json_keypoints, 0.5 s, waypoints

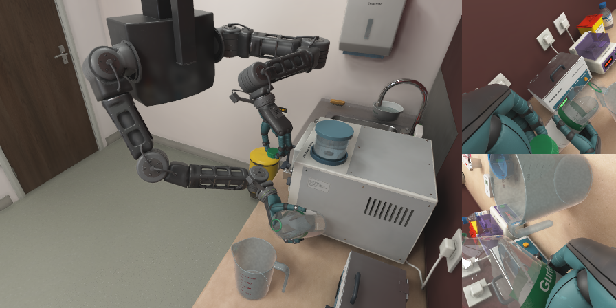R 616 11 169, 95 12 29, 31 -52 -79, 73, tips 15 3 126, 20 92 127, 3 89 125, -13 90 122. L 471 40 347, 0 0 -100, -100 -3 0, 27, tips 15 -27 124, 23 -69 125, 6 -69 125, -10 -43 56. Base. Camera 923 -544 826, -61 56 -56, 67 74 1
{"right": {"points": [502.5, -2.6, 133.4, 601.9, 35.6, 205.7, 630.8, -12.8, 131.8], "thumb": [14.5, 2.9, 125.6], "index": [20.0, 92.4, 127.4], "middle": [3.3, 89.3, 125.1], "ring": [-12.8, 90.0, 121.6]}, "left": {"points": [470.8, 40.2, 467.0, 447.0, 39.7, 347.0, 494.2, 41.1, 346.9], "thumb": [15.3, -26.9, 123.9], "index": [23.2, -69.3, 125.0], "middle": [6.4, -68.7, 124.6], "ring": [-10.0, -43.3, 56.0]}, "base": [0.0, 0.0, 0.000]}

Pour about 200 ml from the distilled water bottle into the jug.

{"right": {"points": [501.6, 6.4, 138.3, 603.9, 17.8, 211.3, 627.1, -6.9, 140.7], "thumb": [17.5, 32.3, 124.0], "index": [20.1, 82.3, 128.9], "middle": [4.3, 76.1, 123.8], "ring": [-12.6, 84.7, 121.7]}, "left": {"points": [471.4, 40.3, 467.2, 455.2, 40.0, 347.2, 487.4, 41.0, 347.2], "thumb": [18.4, -56.4, 113.0], "index": [21.2, -53.3, 120.1], "middle": [6.0, -54.8, 119.5], "ring": [-10.0, -43.3, 56.1]}}
